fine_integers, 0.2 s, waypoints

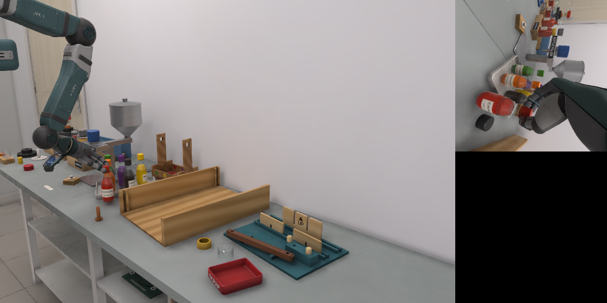R 417 -26 138, 54 -54 -64, 71 71 1, 19, tips 16 29 124, 24 62 125, 7 63 126. Base. Camera -402 -1152 555, 79 56 -26, 58 -82 0
41675,-2589,13813,8876,21245,-4048,1864,1590,2910,12436,2380,6229,12522,659,6320,12559,0,0,0

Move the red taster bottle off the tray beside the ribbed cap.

41656,-2606,13797,8872,21253,-4044,406,1625,4173,12112,2270,5574,12329,621,5673,12318,0,0,0
